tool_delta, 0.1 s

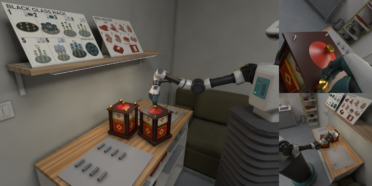R 130 483 1147, -2 100 -5, -34 -5 -94, 18, tips 16 31 124, 23 64 126, 6 63 125, -10 43 56, -22 42 51. Base. Camera 724, 0 33 94, 100 0 0

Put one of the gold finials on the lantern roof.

R500499502500500500485t500505499i500495499m500498500r500500500l501500500 B500500500
